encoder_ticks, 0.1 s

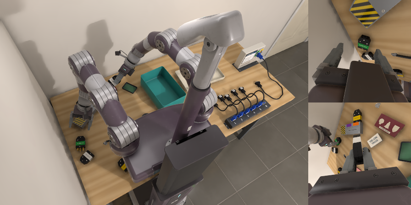R joints -15 35 33 76 -121 -45 -74, 476 66 1011, -4 62 -79, 66 -58 -49, 23. L joints 10 57 4 114 119 -32 -152, 346 347 898, -26 42 -87, -41 -86 -30, 88. Torso joints 803. Base. Camera -315 307 2044, 46 -30 -84, -45 -89 7
1873,2441,2423,2918,676,1539,1212,23,2167,2696,2096,3341,3401,1682,316,88,803,0,0,2048

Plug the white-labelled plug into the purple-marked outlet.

1873,2441,2423,2918,677,1538,1211,0,2150,2732,2061,3270,3515,1641,305,88,803,0,0,2048
